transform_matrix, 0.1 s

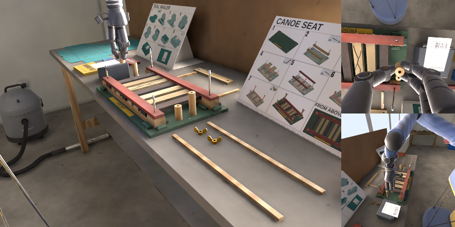R 657 179 958, -1 0 -100, 0 100 0, 8, tips 0 -16 176, 15 15 178, -15 13 177. Base. Camera 256 -957 1244, 42 80 -43, 86 -50 -8
matrix: -1.000 -0.005 -0.011 0.657 -0.005 1.000 -0.004 0.179 0.011 -0.003 -1.000 0.958; gripper: 0.008; thumb: 0.000 -0.016 0.176; index: 0.015 0.015 0.178; middle: -0.015 0.013 0.177
base: 0.000 0.000 0.000

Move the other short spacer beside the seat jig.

matrix: -1.000 -0.005 -0.007 0.658 -0.005 1.000 -0.002 0.179 0.007 -0.002 -1.000 0.939; gripper: 0.000; thumb: 0.000 -0.009 0.174; index: 0.015 0.008 0.176; middle: -0.015 0.008 0.176
